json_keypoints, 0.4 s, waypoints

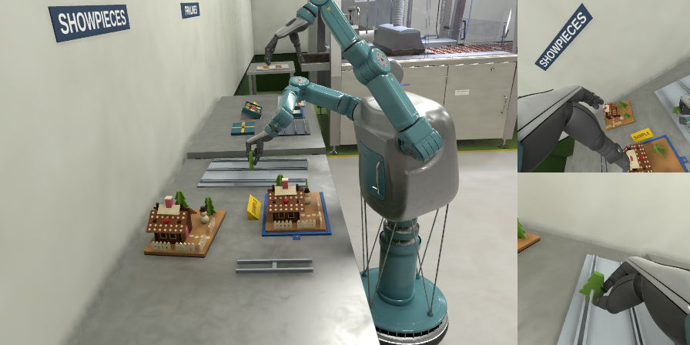R 593 -201 93, 24 31 -92, 80 -60 1, 0, tips 15 37 124, 16 54 126, 6 44 66. L 496 9 524, 6 0 -100, -100 0 -6, 96, tips 15 12 123, 21 -106 124, 4 -106 125. Base. Camera 870 1357 711, -17 -90 -39, -98 21 -6
{"right": {"points": [563.7, -237.4, 203.2, 584.7, -194.7, 92.6, 600.7, -206.8, 92.8], "thumb": [14.9, 37.4, 124.3], "index": [16.2, 53.9, 125.9], "middle": [6.1, 43.5, 65.7]}, "left": {"points": [488.9, 9.4, 644.3, 438.2, 9.4, 521.0, 554.0, 9.5, 528.0], "thumb": [15.2, 12.0, 123.1], "index": [21.2, -105.7, 124.2], "middle": [4.1, -106.2, 125.3]}, "base": [0.0, 0.0, 0.000]}

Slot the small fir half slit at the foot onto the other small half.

{"right": {"points": [547.9, -191.7, 211.4, 548.1, -142.8, 101.3, 567.7, -146.6, 101.5], "thumb": [15.2, 44.6, 122.3], "index": [17.5, 47.6, 123.3], "middle": [6.5, 43.5, 66.3]}, "left": {"points": [488.7, 9.2, 644.4, 438.1, 9.3, 521.0, 553.9, 9.4, 528.1]}, "base": [0.1, 0.1, 0.000]}
